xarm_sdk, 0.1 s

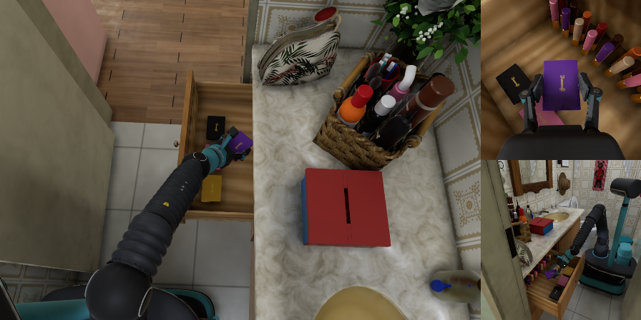R 318 653 74, 49 59 -64, 77 -64 0, 62. Camera 300 218 1062, 3 36 -93, 100 3 4
arm.set_servo_cartesian([318.2, 653.3, 74.2, 180.0, -49.9, 50.2])
arm.set_gripper_position(547)

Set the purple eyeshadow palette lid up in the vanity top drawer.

arm.set_servo_cartesian([336.7, 658.8, 46.9, 179.7, -49.8, 50.7])
arm.set_gripper_position(451)
